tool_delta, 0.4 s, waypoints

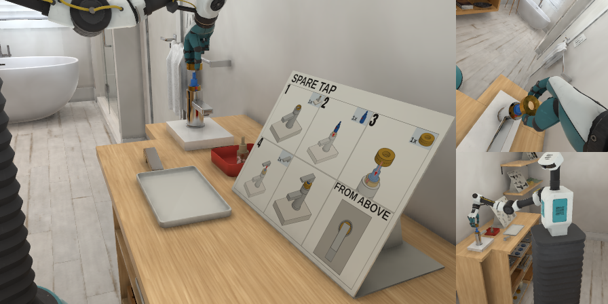R -100 214 1347, 0 100 0, -37 0 93, 40, tips 15 20 124, 24 75 125, 6 76 125, -10 43 56, -22 42 51. Base. Camera 1286, 0 34 94, 100 0 0

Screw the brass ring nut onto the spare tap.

R502497517500500496485t502525493i499487497m500487496r500500500l500500500 B500500500
